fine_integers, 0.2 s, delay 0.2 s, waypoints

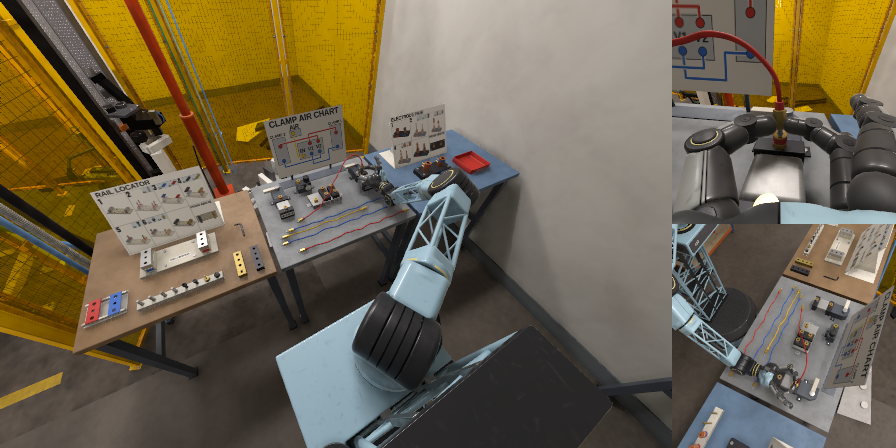R 902 -516 90, 100 2 1, 3 -100 -1, 7, tips 0 -21 158, 30 95 176, 0 9 160, -30 95 176. Camera 4 167 927, 56 -31 -77, -49 -87 0
90224,-51590,8976,-21955,-124,-22086,678,0,-2084,15822,3034,9469,17649,0,925,16045,-3034,9478,17603

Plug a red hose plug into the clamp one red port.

90230,-51578,9058,-22013,-118,-22022,0,0,-261,14701,3034,9402,17662,0,-1836,14000,-3034,9490,17594
